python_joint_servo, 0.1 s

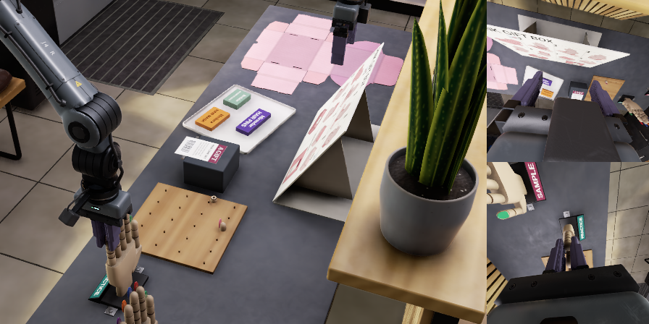R joints 38 91 -78 87 -50 3 -3, 274 -641 191, 0 0 -100, -100 0 0, 15. L joints 44 -20 -25 66 10 -114 22, 575 -54 377, 0 0 -100, 0 -100 0, 94. Torso joints 629. Base. Camera 821 -1441 1163, -25 73 -63, 94 35 3
right.servo_j([0.662, 1.595, -1.361, 1.525, -0.869, 0.044, -0.054])
right.gripper.move(0.015)
left.servo_j([0.775, -0.348, -0.432, 1.157, 0.175, -1.995, 0.384])
left.gripper.move(0.094)
torso.move(0.629)
base.move(0.000, 0.000, 0.000)

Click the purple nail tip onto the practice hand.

right.servo_j([0.663, 1.596, -1.360, 1.527, -0.871, 0.045, -0.053])
right.gripper.move(0.027)
left.servo_j([0.775, -0.348, -0.432, 1.156, 0.175, -1.994, 0.384])
